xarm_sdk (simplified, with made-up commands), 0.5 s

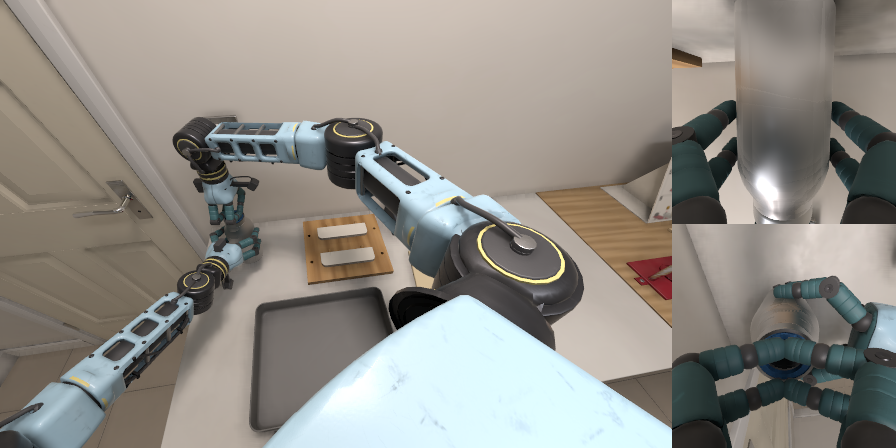R 597 -190 168, 0 0 -100, -68 73 0, 0, tips 19 -5 108, 19 6 108, -19 5 107, -19 -6 107. L 594 -186 97, 58 -74 -35, 78 62 0, 71, tips 18 43 131, 19 -44 131, -19 -43 131, -19 43 131. Base. Head -47 49. Camera 108 -57 642, 45 -48 -76, -73 -68 0
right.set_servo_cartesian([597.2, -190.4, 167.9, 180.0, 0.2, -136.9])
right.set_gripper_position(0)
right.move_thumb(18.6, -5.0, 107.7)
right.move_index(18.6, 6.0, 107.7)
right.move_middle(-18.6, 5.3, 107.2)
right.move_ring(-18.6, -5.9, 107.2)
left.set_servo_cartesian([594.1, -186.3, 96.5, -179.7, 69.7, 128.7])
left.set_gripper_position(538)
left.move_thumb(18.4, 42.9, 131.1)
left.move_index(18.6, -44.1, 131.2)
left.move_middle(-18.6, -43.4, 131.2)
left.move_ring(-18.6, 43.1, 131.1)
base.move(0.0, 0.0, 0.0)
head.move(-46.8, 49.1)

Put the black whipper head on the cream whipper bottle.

right.set_servo_cartesian([597.3, -190.8, 203.3, 179.9, 0.3, -136.9])
right.move_thumb(18.6, -0.9, 105.1)
right.move_index(18.6, -1.0, 103.0)
right.move_middle(-18.6, -0.5, 103.2)
right.move_ring(-18.6, 0.0, 103.2)
left.set_servo_cartesian([593.8, -186.1, 94.7, -179.9, 69.6, 128.5])
left.set_gripper_position(426)
left.move_thumb(18.5, 27.3, 130.2)
left.move_index(18.6, -19.2, 128.5)
left.move_middle(-18.6, -18.5, 128.4)
left.move_ring(-18.6, 17.5, 128.0)
base.move(0.1, 0.1, 0.0)
